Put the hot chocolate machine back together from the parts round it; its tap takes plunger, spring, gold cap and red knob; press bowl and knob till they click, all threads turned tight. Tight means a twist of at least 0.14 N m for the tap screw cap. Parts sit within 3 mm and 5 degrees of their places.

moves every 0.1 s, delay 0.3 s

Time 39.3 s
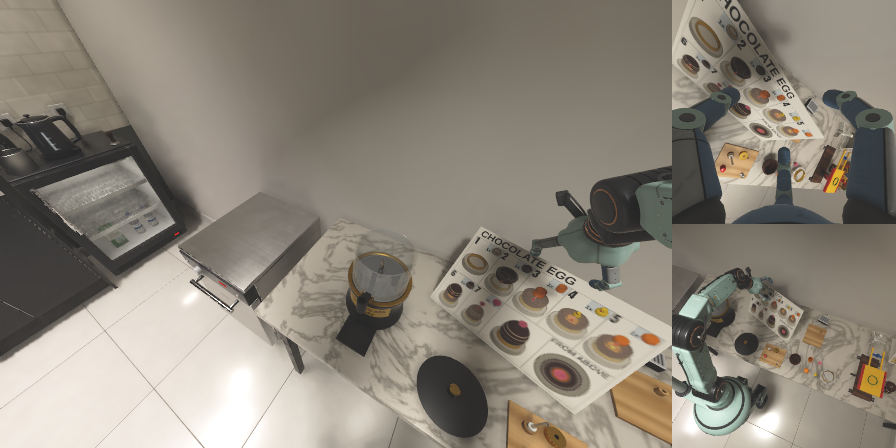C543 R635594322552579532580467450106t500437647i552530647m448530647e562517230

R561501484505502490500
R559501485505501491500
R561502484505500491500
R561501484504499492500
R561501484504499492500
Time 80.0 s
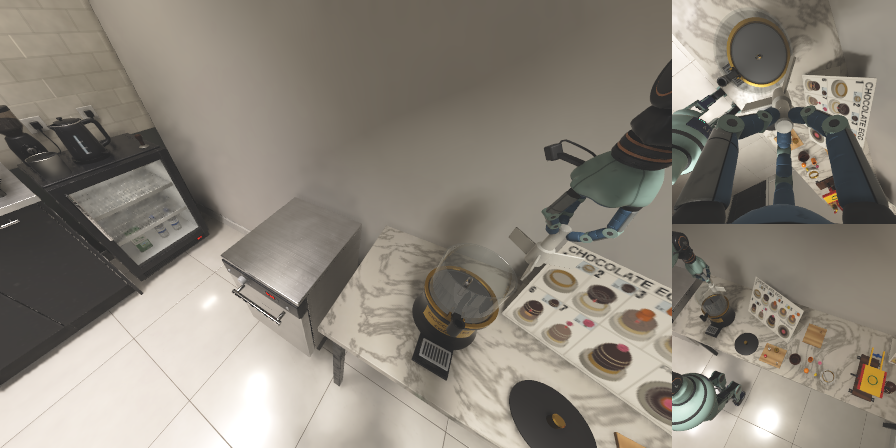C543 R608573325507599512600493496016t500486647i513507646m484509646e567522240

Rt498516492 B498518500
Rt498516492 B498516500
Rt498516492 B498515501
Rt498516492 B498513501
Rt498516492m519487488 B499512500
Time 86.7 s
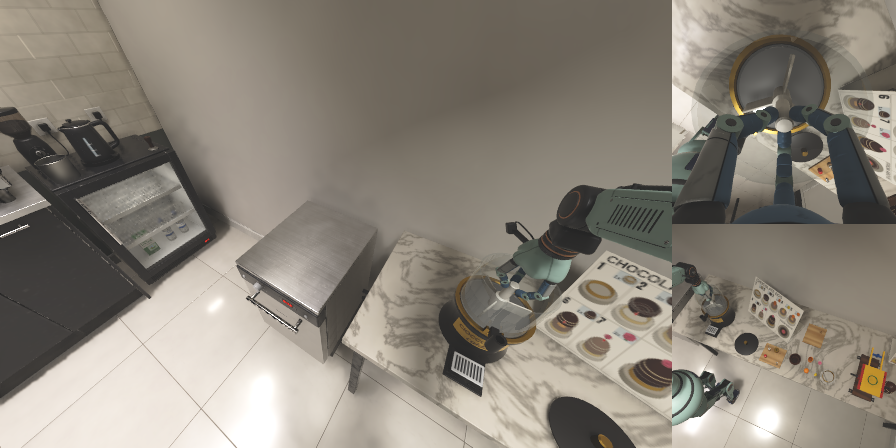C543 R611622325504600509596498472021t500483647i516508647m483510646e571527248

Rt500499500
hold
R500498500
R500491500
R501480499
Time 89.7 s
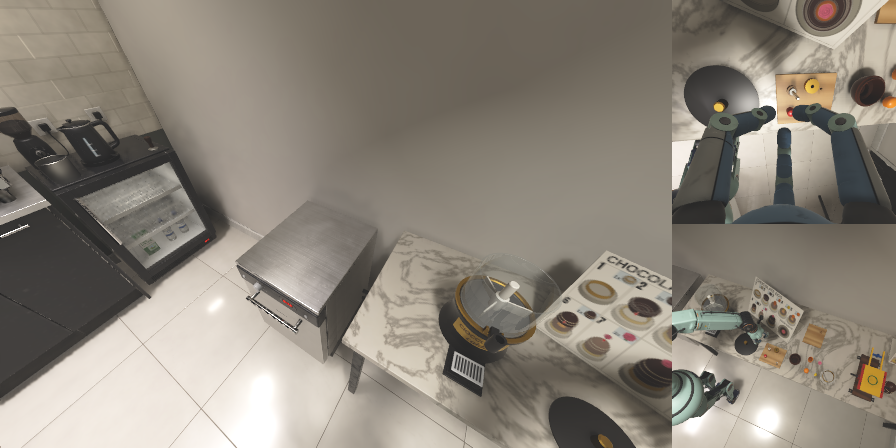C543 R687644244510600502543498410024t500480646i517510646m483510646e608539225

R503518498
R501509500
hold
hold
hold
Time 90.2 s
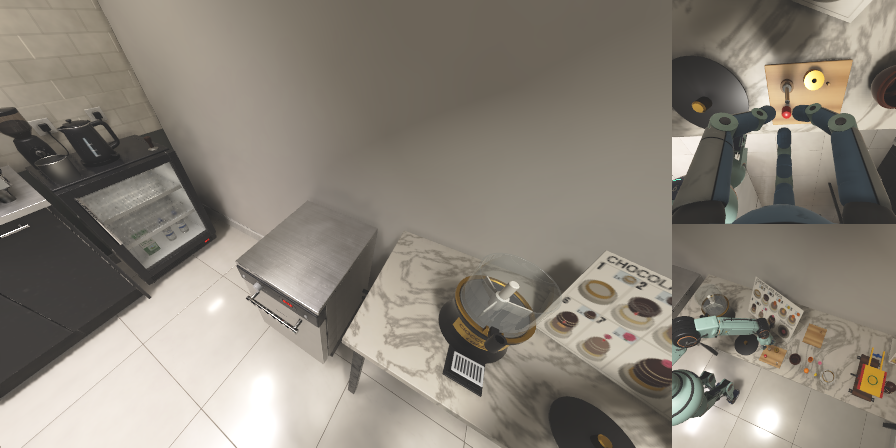C543 R691656240499600500541500409024t500480646i517510646m483510646e618550225

hold
R503506502
R506512504
R506519504
R503522502
R501519500
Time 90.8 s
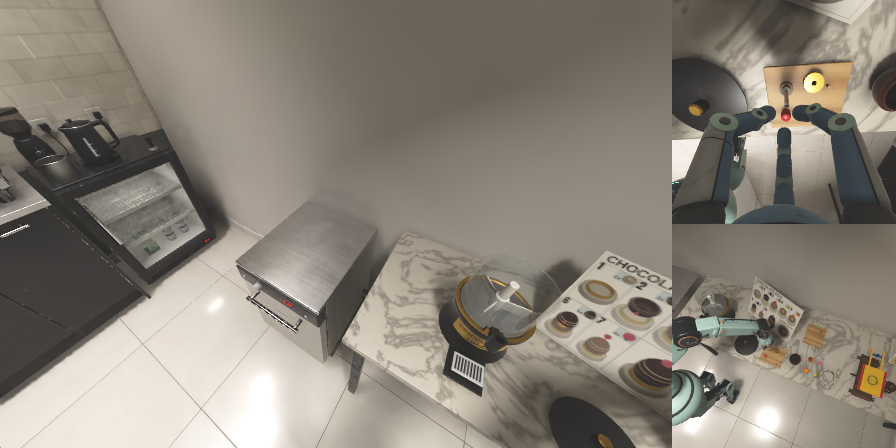C543 R693658240500600500541500409024t500480646i517510646m483510646e620552225

R499513500
R499507500
hold
hold
Rt500505500i496498500m503498500
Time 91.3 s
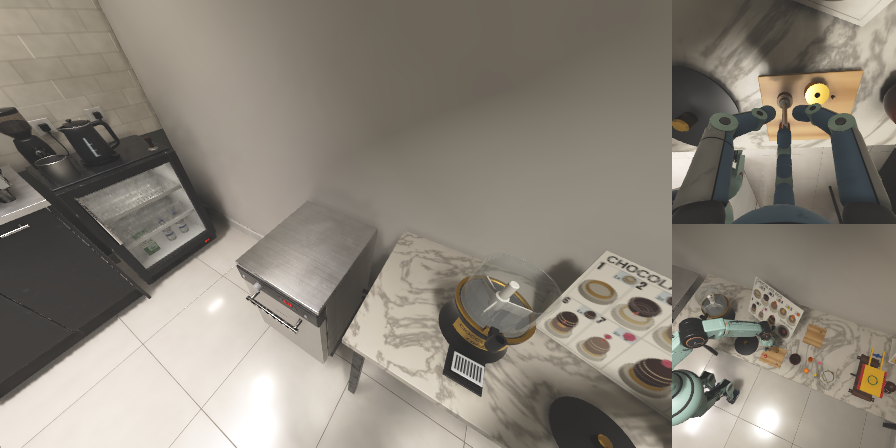C543 R693667241500600500541500409024t500480646i517510646m483510646e622557226

hold
hold
Rt500505500i496498500m503498500
Rt500505500i496498500m503498500
Ri496498500m503498500
Rt500505500i496498500m503498500
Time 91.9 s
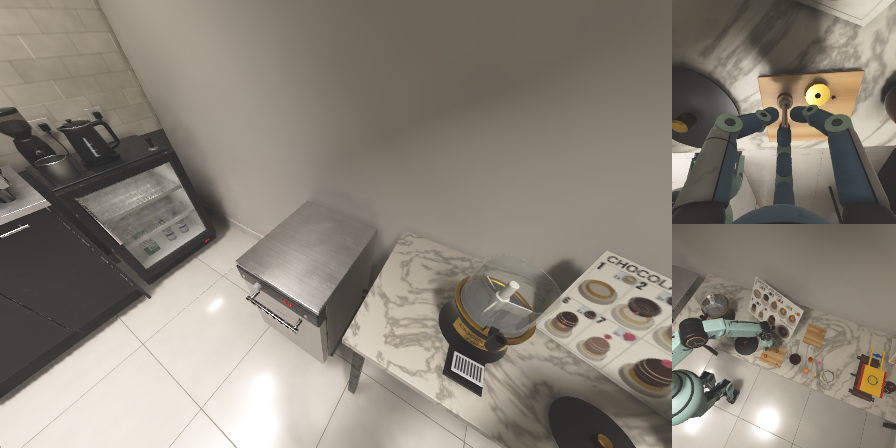C543 R693667241500600500541500409016t500485646i514508646m486508646e622557226

Rt500505500i496498500m503498500
Rt500505500i496497500m504498500
Rt500501500i499499500m500499500
Rt500505496i492495495m508495495
Rt500511493i485491489m515491490
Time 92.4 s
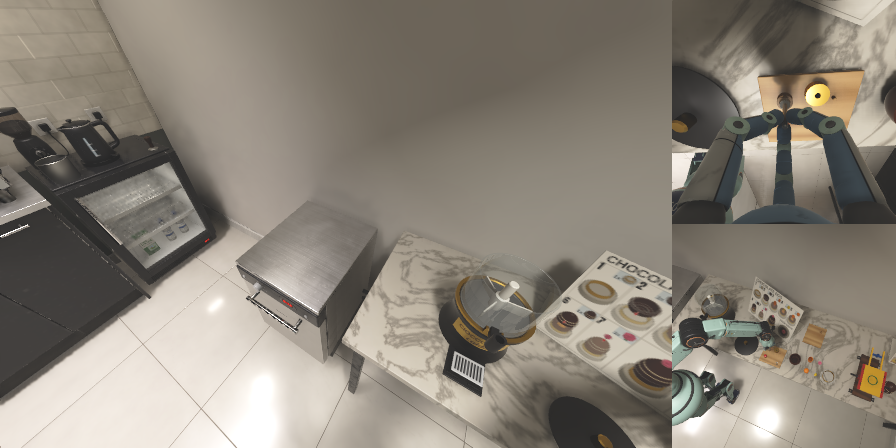C543 R693667241500600500541500409005t500492647i509506647m489506646e622557226

Rt500516490i480489485m520489486
Ri481490487
Rt500514492i482491488
hold
hold
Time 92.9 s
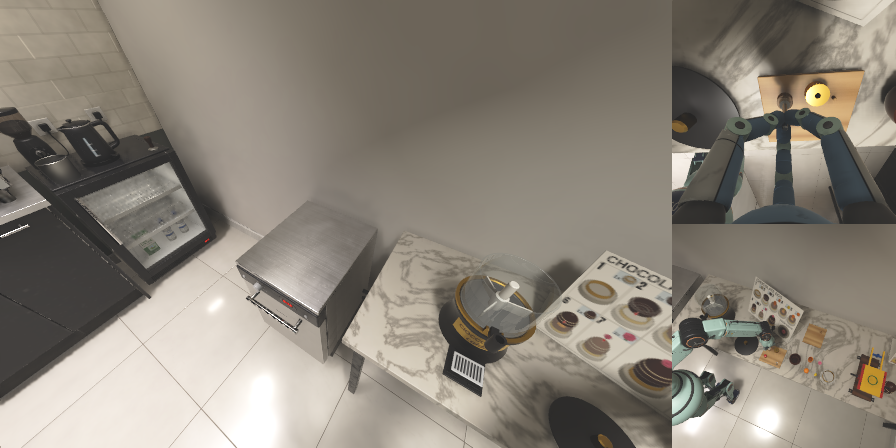C543 R693667241500600500541500409001t500494645i507504645m491505646e622557226

R500490500
R499479501
R491469504500496500500
R481462509500491500500
R468463517500484500500
R456467523500476500500
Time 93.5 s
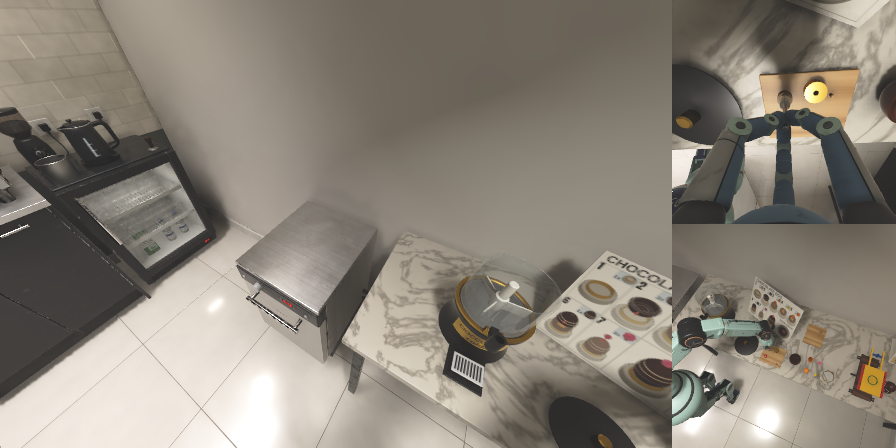C543 R693663241500600500541500409000t500494645i507504645m491505646e621555226

R450471525500471500500
R449473525500469501500
R450473524499466501500
R450473525499463501500
R449474526500462501500
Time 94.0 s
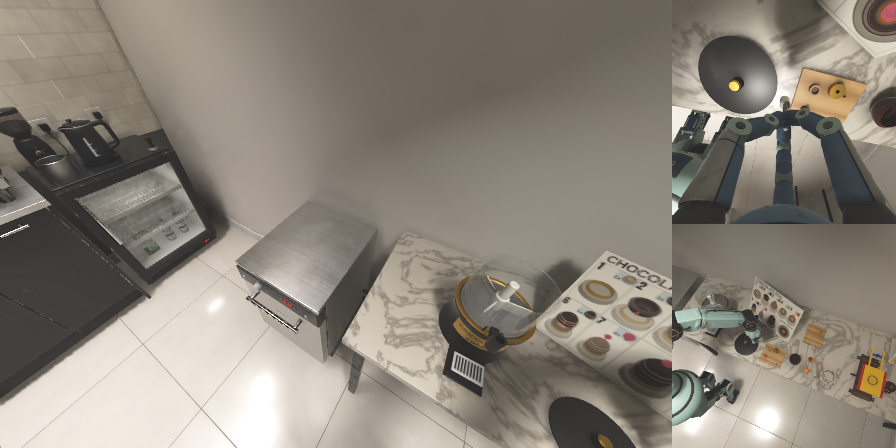C543 R672643252501600500574499433000t500494645i507504645m491505646e599532229

R449476526500461501500i481492488
R449477526500461502500
R449478525500462502500
R448479526500462501500
R448480527500463501500
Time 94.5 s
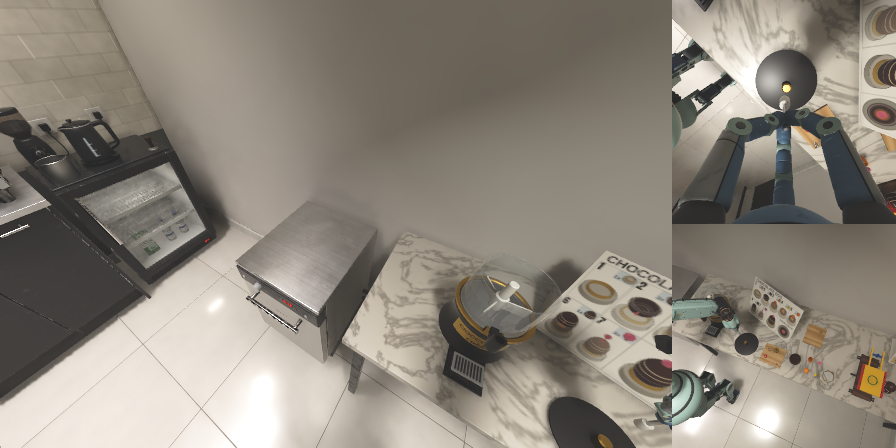C543 R644629266501600500600499497000t500494645i507504646m491505646e578520228

R446480528500464501500
R447481528500468501500
R449483527500472502500
R453485527500476502500
R461490527500482501500
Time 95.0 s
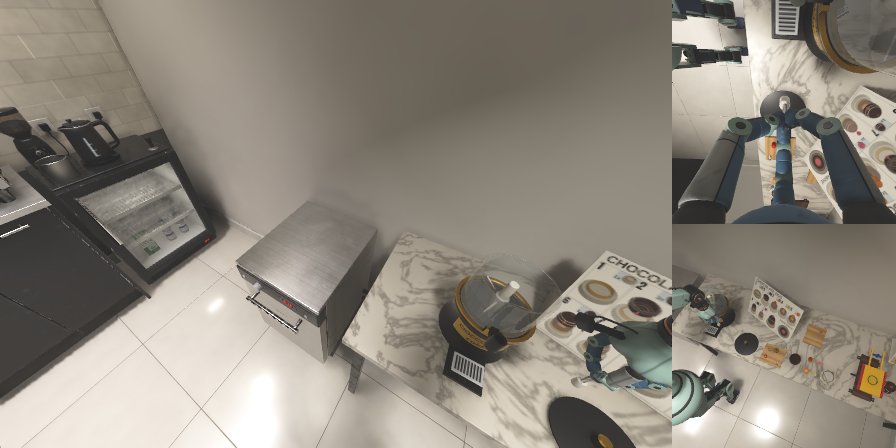C543 R615617281502600500579499561000t500494645i507504646m491505646e562514223

R470496525500488501500
R484502519500493501500
R497506513
R502505507
R501502503
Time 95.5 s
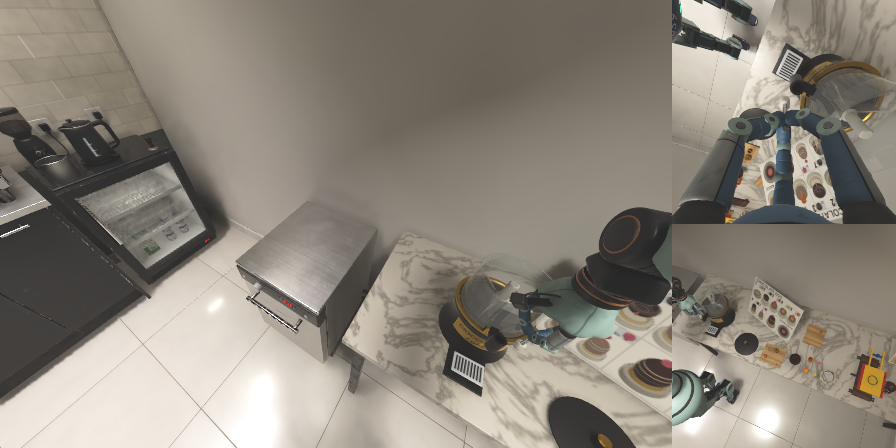C543 R595612293501600499554500584000t500494645i507504646m491505646e558514223

hold
hold
hold
R498501501502500499500
R496503502504500498500
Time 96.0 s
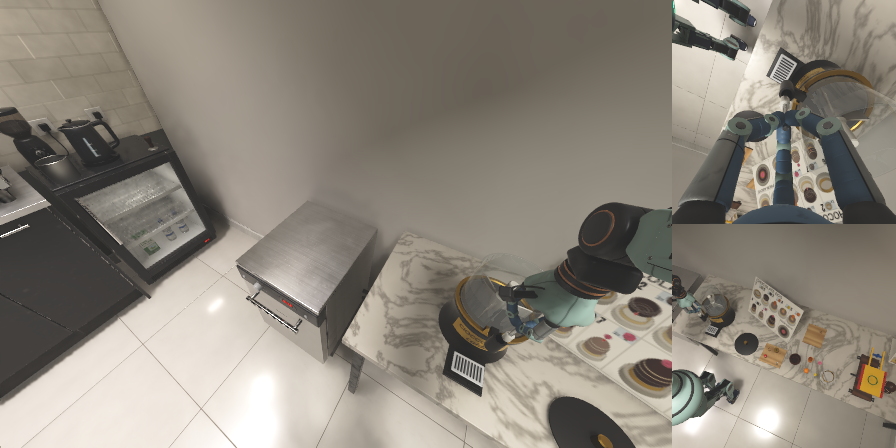C543 R594614297500600500552500585000t500494645i507504646m491505646e559515226

R497508501t499512493i481493488m520490486
R499512500
R500513500
R500513500
R500516500
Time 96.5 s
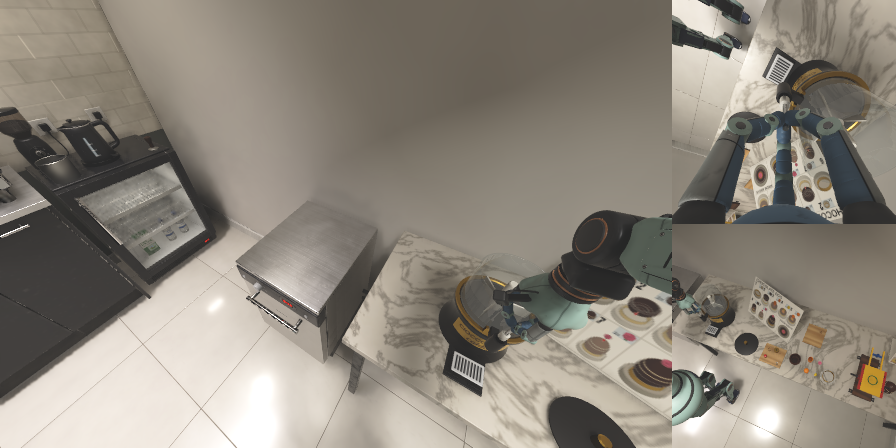C543 R593616298502600503552496585000t500494645i507504646m491505646e559514226

R500520500
R500518500
R500513500
R500506500
R500502499
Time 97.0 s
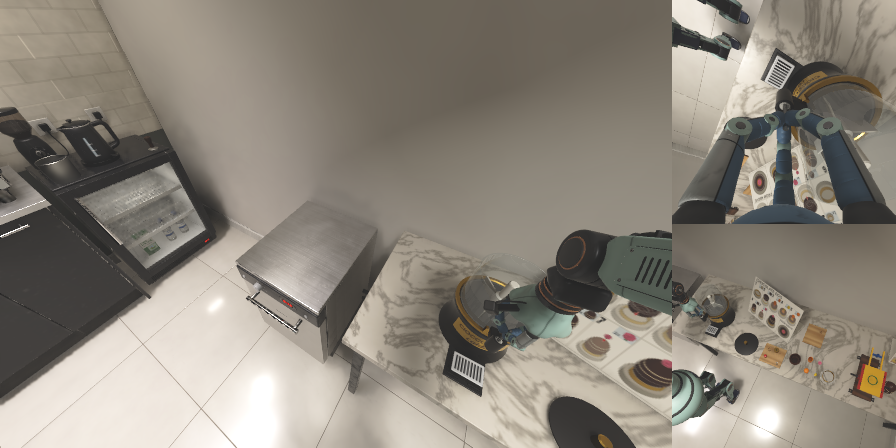C543 R593626298502600503552496585000t500494645i507504646m491505646e561516230

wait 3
R500501500t499509495i485494491m516492490
Rt500503498i495498497m506497497
Rt500499500i501501500m499500500
Rt500497500i503502500m497502500
Rt500495500i504502500m496502500
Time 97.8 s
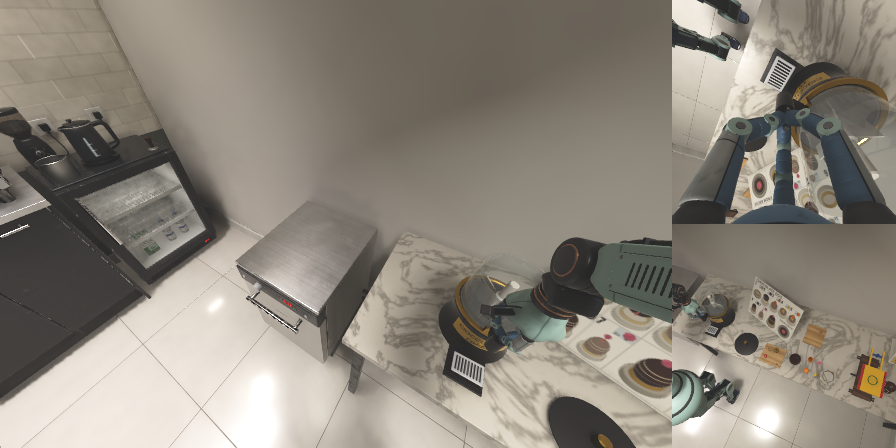C543 R593628297502600503552496585001t500494645i507504646m491505646e561517231

Rt500489500i507504500m493504500
Rt500491501
Ri504502501m498501501
R500499500
R500491500
R501482500501500500500
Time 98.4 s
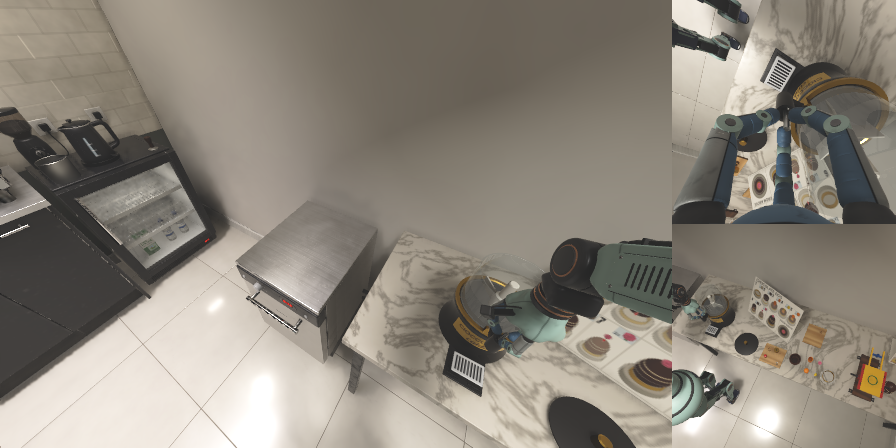C543 R593628297502600503552496585018t500484646i514508646m484509646e561517231

R507475496504502498500
R516473491509506495500
R529486483515510491500
R541503477520514487500t500495500i504502500m496503500
R543511476520514485500
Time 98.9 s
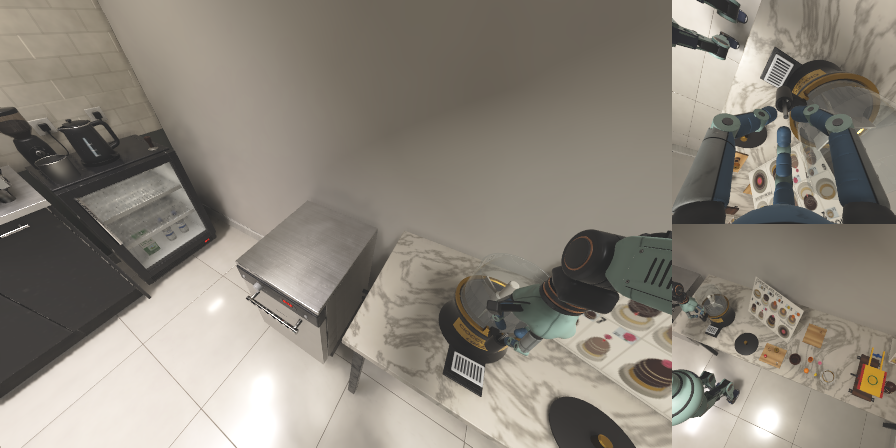C543 R595620296504600508554491584020t500482647i516509647m484509647e558514222

R541513477519513485500i504502500
R541514478518513484500t500498500m498501500
R541514478517513484500
R543515477515513485500
R547516475513514485500
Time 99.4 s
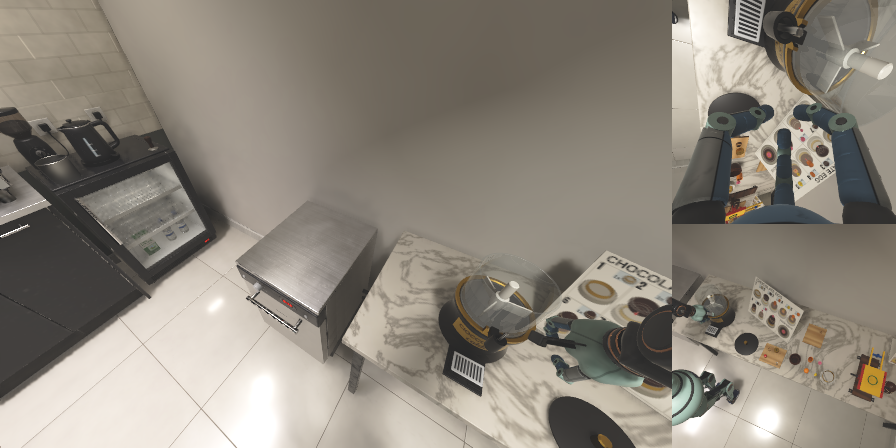C543 R617622286533587537564451559029t500478647i519511647m481511647e553511213

R551518471510515486500
R550519469507515489500
R548519468504514493500
R545519467501514497500
R543520465498515502500
